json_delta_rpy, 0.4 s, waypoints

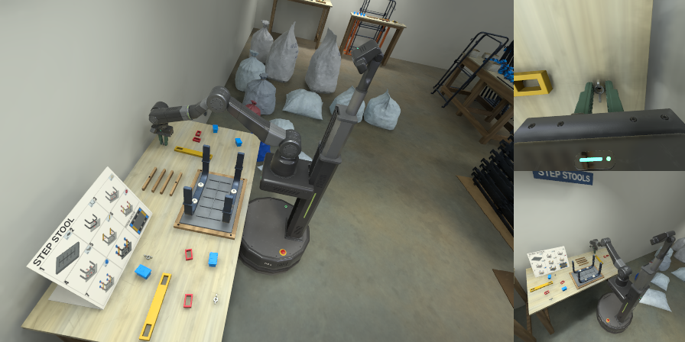R 780 -43 14, -1 0 -100, 100 -5 -1, 19. Base. Camera 225 1137 1047, -1 -73 -68, -98 -13 16

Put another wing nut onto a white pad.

{"arm": {"position": {"x": -0.1, "y": 0.0, "z": 7.0}, "grip": 0.00}}
